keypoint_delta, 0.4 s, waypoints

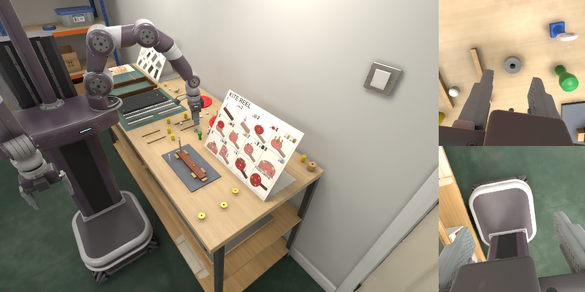R -559 651 513, 0 100 0, -81 0 -59, 94. L -121 685 1043, 1 100 0, 29 0 -96, 42. Base. Camera 755, 0 64 77, 100 0 0

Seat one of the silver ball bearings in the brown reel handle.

R500500500500500500500500500 L499554499500501500500501500 B500500500
